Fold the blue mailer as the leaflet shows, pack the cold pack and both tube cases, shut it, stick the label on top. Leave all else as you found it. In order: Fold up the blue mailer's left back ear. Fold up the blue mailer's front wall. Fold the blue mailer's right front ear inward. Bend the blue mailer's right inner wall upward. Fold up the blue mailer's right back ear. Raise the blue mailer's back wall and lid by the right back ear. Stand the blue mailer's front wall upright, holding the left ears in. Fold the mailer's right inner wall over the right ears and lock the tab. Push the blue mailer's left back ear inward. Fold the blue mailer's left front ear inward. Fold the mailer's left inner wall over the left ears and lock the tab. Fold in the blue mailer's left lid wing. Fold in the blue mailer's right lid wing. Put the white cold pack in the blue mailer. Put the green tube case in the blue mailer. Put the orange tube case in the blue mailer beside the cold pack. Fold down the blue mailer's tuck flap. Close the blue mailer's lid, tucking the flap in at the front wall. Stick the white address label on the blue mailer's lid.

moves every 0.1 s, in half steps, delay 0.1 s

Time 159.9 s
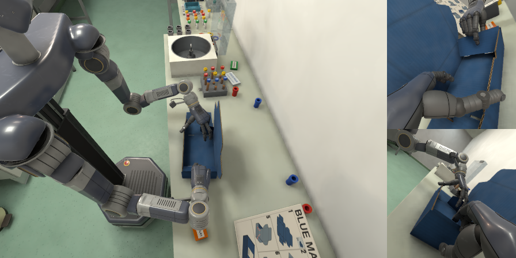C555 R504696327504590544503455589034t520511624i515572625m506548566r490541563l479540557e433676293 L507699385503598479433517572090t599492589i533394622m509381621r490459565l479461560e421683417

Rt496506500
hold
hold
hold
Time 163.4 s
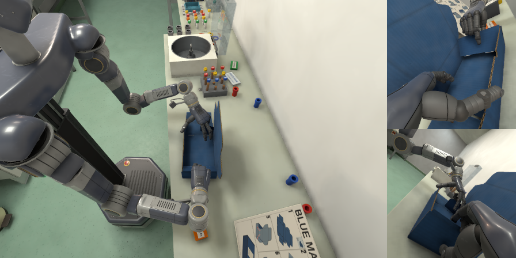C555 R504696329505584554503446584027t516515624i519567627m507547564r490541563l479540557e432677294 L508699385504598479433518572086t601489585i533394622m509381621r490460565l479461560e421683417

R496532517508498506500i502495500
R498532518507498505500
R496532520507498505500i501496500
Ri501496500
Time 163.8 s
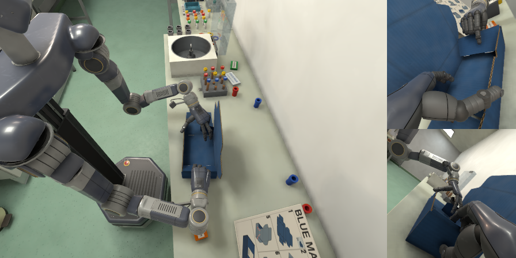C555 R504695330506579561503439579025t516515624i521564627m507547564r490541563l479540557e432677294 L508699385504598479433518572086t601489586i533394622m509381621r490459565l479461560e421683417

R498534518i501496500
Rt499501501i501496500
Rt499502501
hold
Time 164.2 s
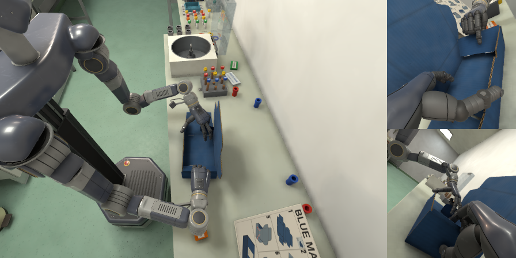C555 R504695330506579562503438579025t515515624i523562628m507547564r490541563l479540557e432677294 L508699385504598479433518572086t601488586i533394622m509381621r490459565l479461560e421683417

Rt499502500i500497499
Rt499493500i500501500m500500501
Rt500481499i500501500
Rt502482499m500500501
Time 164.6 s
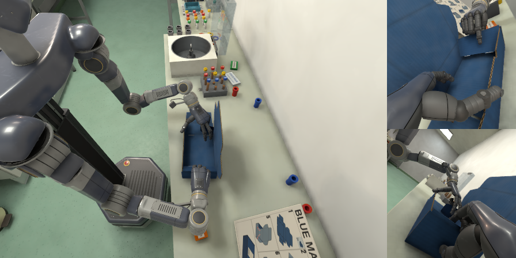C555 R504695330506579562503438579025t515514625i523562628m507548564r490541563l479540557e432677294 L508699385504598479433518572086t601488586i533394622m509381621r490459565l479461560e421683417

Rt501487499i500499500
R496534514t500497500
R496534514501498507500t499502500
hold
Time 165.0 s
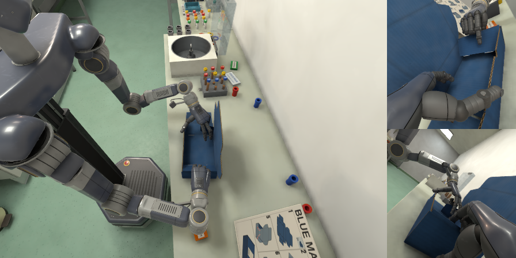C555 R504695330506579561502438579044t515497624i524563628m507548562r490541563l479540557e432677295 L508699385504598479433518572086t601488585i533394622m509381621r490459565l479461560e421683417

hold
hold
hold
R498534515495498507500
R496534517493498507500
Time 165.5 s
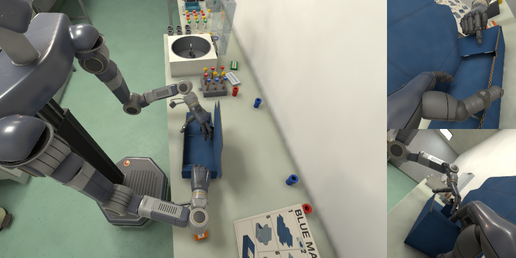C555 R504695331506579562503438579041t515499624i524563628m507548562r490541563l479540557e432677295 L508699385504598479433518572086t601488585i533394622m509381621r490459565l479461560e421683417

R496536517493498507500
R496536520493498507500
hold
hold
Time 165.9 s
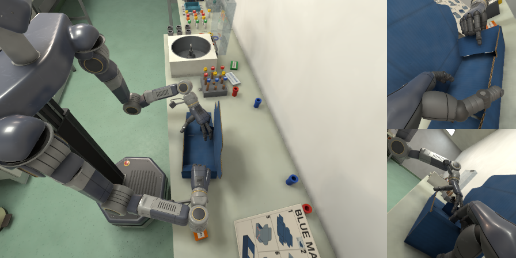C555 R505695331506582558503442582041t515499624i524563628m507547561r490541563l479540557e432677295 L508699385504598479433518572086t601488585i533394622m509381621r490459565l479461560e421683417

hold
Ri498491497
hold
hold
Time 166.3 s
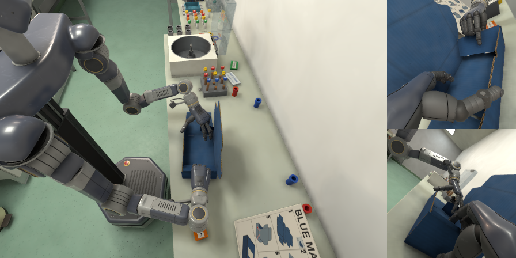C555 R505695331506582558503442582039t515499624i523560627m507547561r490541563l479540557e432677295 L508699385504598479433518572086t601488585i533394622m509381621r490459565l479461560e421683417

Ri499495499
hold
hold
hold
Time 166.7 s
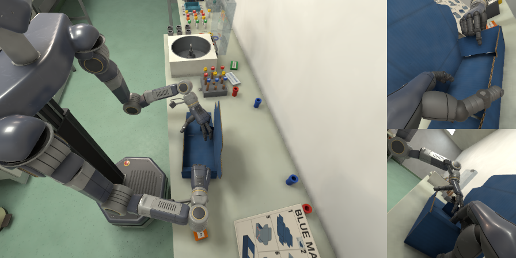C555 R505696331506582557503442582037t515499624i522556626m507547561r490541563l479540557e432677295 L508699385504598479433518572086t601488585i533394622m509381621r490459565l479461560e421683417

hold
hold
hold
R495534515
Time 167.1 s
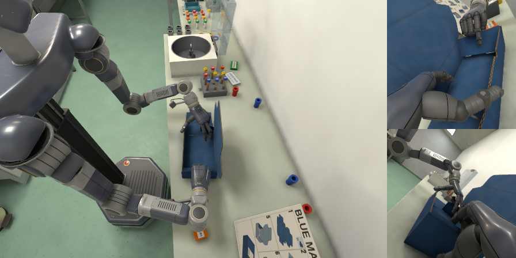C555 R505696331506582557503442582037t515499624i521555626m507547561r490541563l479540557e432677295 L508699385504598479433518572086t601488585i533394622m509381621r490459565l479461560e421683417

R496532517
R495532518i499497498
R495528518i499497499
R496528517
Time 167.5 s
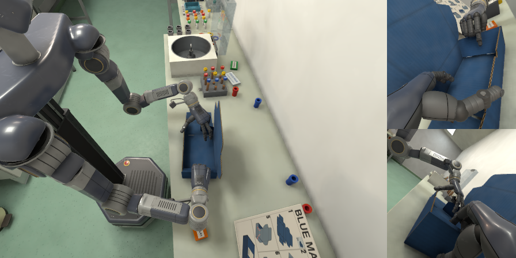C555 R505696332505582557503442582035t515499624i521553625m507547561r490541563l479540557e432677295 L508699385504598479433518572086t601489585i533394622m509381621r490460565l479461560e421683417

Ri500497499
Ri500496498
Ri500495498
Ri499496498
hold
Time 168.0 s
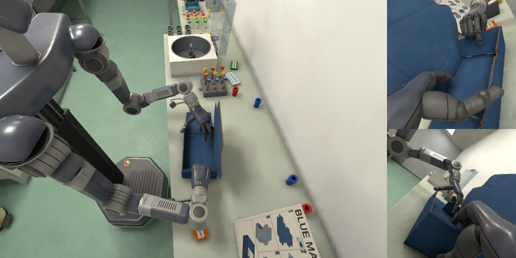C555 R505696332505582558503442582034t515499624i521550624m507547561r490541563l479540557e432677295 L508699385504598479433518572086t601489585i533394622m509381621r490460565l479461560e421683417

hold
hold
R496526514495498507500t500508500i497507502m499497514r500500503l500499503
R495524512491498505500i496508503
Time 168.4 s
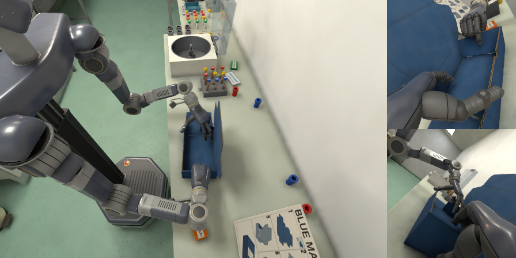C555 R505696332505582558503442582033t515499624i520549623m507547561r490541563l479540557e432677295 L508699385504598479433518572086t601489585i533394622m509381621r490460565l479461560e421683417

R497524511488498505500t500508500i497507502l500500502
R496524514490496506500t500508501
R496522514488496505500t500509501
R496522514488498505500t500509500m500501510
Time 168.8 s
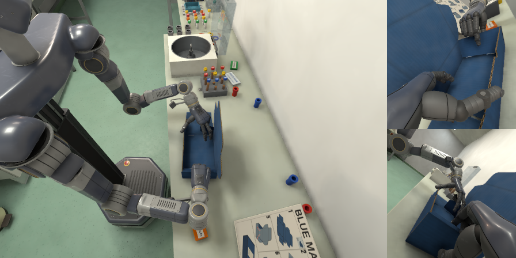C555 R504696331504585552503448585024t515510624i516557626m506543565r490541566l479539559e432677295 L508699385504598479433518572086t601489585i533394622m509381621r490460565l479461560e421683417

R498522513487498506500t500508500
R498520513486498505500t500508500
R498520513486498505500t500507500
R497520511486498505500t501513498i502487496m500501508r500500499l500500499
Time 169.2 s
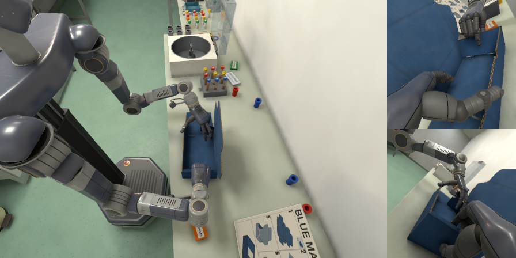C555 R504696330504590544504456590016t515519625i516558626m507542565r490541566l479539559e433677294 L508699385504598479433518572086t601489585i533394622m509381621r490460565l479461560e420683417

R497518511484498503500t502525493i505475489m500501505r500500497l500500497
R498518510483498505500t503534488i507467482m500502502l501500497
R498518510484498506500i505476485m500502500r500500497
R497516508486498505500t503533488i505477486m500501500r500500497l501501498
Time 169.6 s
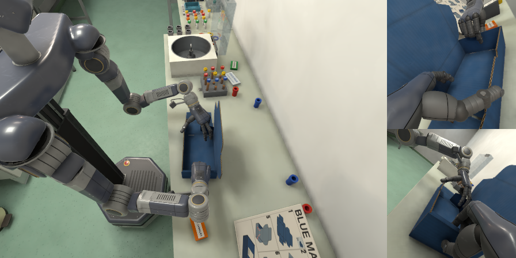C555 R504696330503594534504466594004t515525624i518545622m507544564r490541563l479539557e433676294 L508699385504598479433518572086t601488585i533394622m509381621r490460564l479461560e420683417

R497514505486498502500i505476486l501501498
R497512503486500502500m500500501r500500497l500500498
R497512503487500504500i505476485l500500498
R499512501487498504500t503530488i505475484m500500501r499500497l500500498
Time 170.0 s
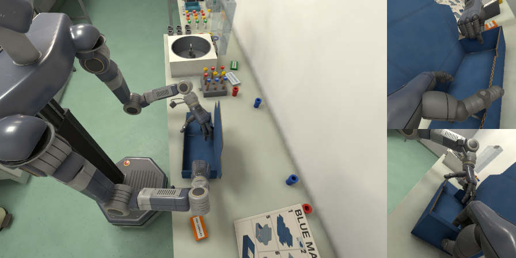C555 R504697329503597525504475597003t515527624i518546623m507545562r491541560l479540555e434676294 L508699385504598479433518572086t601488585i533394622m509381621r490460564l479461560e420683417

R497510500489498502500
R497510497489500502500i506474483r500501498l500501498
hold
hold
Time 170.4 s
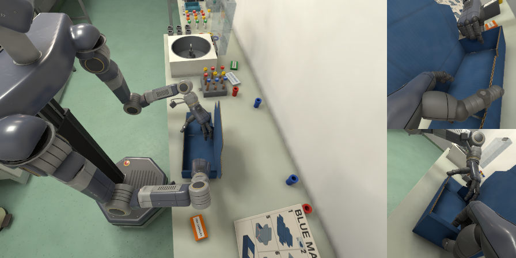C555 R504697329502599516504484599003t515528623i518546623m507545562r490541557l479541552e435676294 L508699385504598479433518572086t601488585i533394622m509381621r490460564l479461560e420683417

Rr499501499l500501499
hold
R497510497 L499516499
R497516497504500502500 L497514497495502512500
R497524497507500502500 L496510498492504518500
R496532498507500502500 L496512498493502517500t502498498
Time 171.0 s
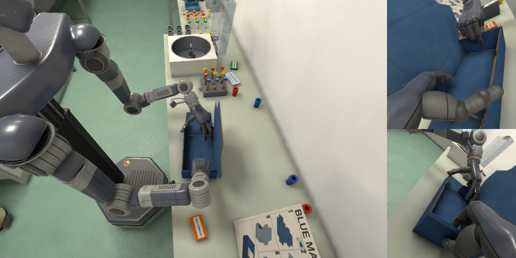C555 R504697330502598517504483598003t515528623i518546623m507545561r490542556l478542551e435676294 L508699385502597478433518572086t601488585i533394622m509381621r490460564l479461560e421683418

R497540500507500502500t503530488i505476484r500501499
R497540500505500503500
hold
hold
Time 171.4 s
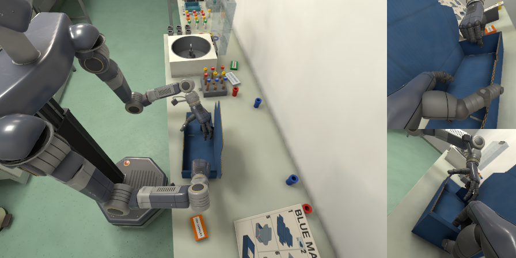C555 R504697330504598521504479598004t515527623i518545622m507546561r490543556l478542551e434676294 L507698385497597475432517572084t603486584i533394622m509381621r490459565l479461560e423682418

Rt501485501i500499500m500500501l501500500
Rt502476501i500499500
Rt504477501i500499500
Rt502484500i500500499
R496536493t498498500
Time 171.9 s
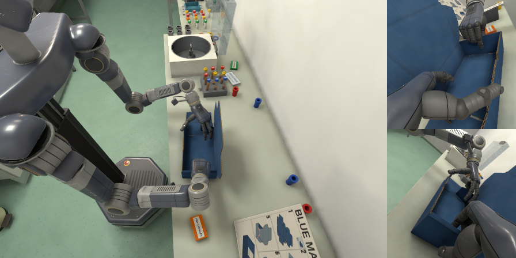C555 R504698331504598521503479598025t518505625i518544622m507546558r490543556l479542551e434676294 L507698385497597475432517572084t603486584i533394622m509381621r490459565l479461560e423682418

Rt497505500
Rt498508500i500500501
Rt499506500
hold
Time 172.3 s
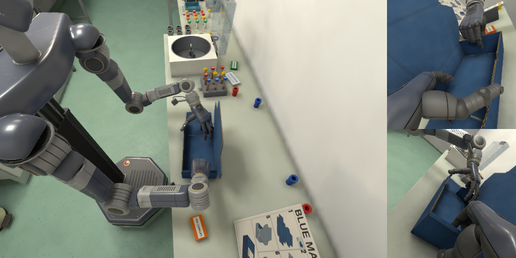C555 R504698331504598521503479598022t516509625i518545623m507546558r490543556l479542551e434676294 L507698385497597475433517572084t603486584i533394622m509381621r490459565l479461560e423682418

L500516497
hold
hold
R496524496507500507500
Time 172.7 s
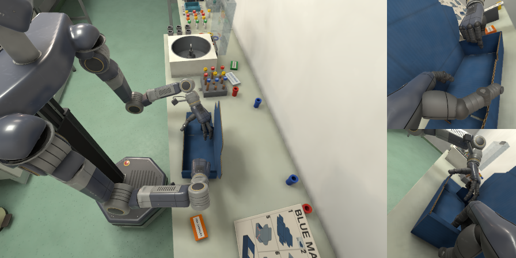C555 R504698331504598521503479598020t515511625i518545623m507546558r490543556l479542551e434676294 L508698385497597475433517572084t603486584i533394622m509381621r490459565l479461560e423682418

R495512497511500506500
R497508497518500505500 L502514496504500502500
R496508496521500503500 L504506499506500495500
R496506496523502501500 L503496500506500489500
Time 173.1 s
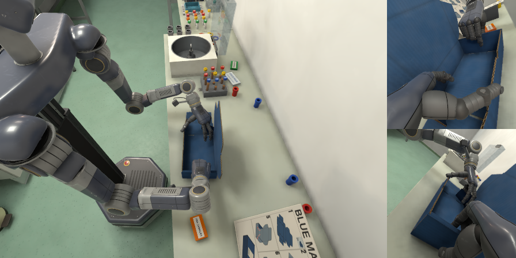C555 R504697330502596529503471596020t515511625i518545623m507547560r490543556l479542551e434676294 L508700385498597477432515572084t603486583i533394622m509381621r490460566l479461560e423683418

R496506496523502501500 L503496500506500489500t499500500
R496506496 Lt498501503
R496506496506500500500 L500500497501500499500t496502505
Rm500499500 Lt495502506
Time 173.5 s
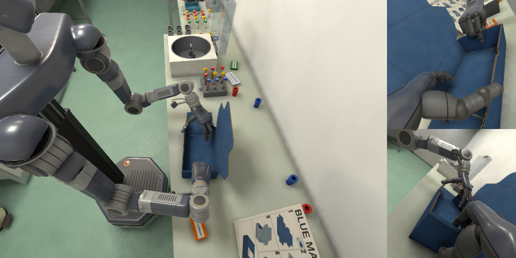C555 R504697330502592540504460592020t515511625i518545623m507547562r490543556l479542551e433677294 L509700385503598480433517573085t603487583i533394622m509381621r490459566l479461560e422683418

L500502500t495502506
Rt500511500i499506503m500496513r500498510l500497509 Lt496501505
Rt500512500 Lt497500504
R497508500t500512500i499504502 Lt499499502
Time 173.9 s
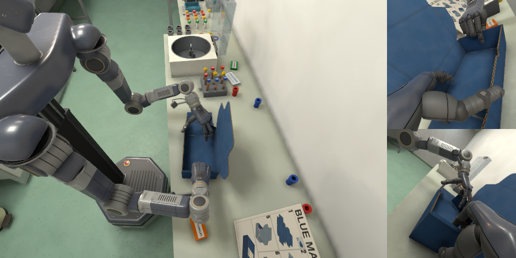C555 R504696330502591540504460591016t515516625i517548625m507544565r490541561l479540555e433677294 L509699385503598481433516573087t601489585i533394622m509381621r490459566l479461560e422683418

Rt500510499r500500503 Lt500498500
Rt500508500 Lt501498499
Rt500508499i501493498m499501505 Lt502497498
Rt501521494i504480491m499501503r500500498l501501498
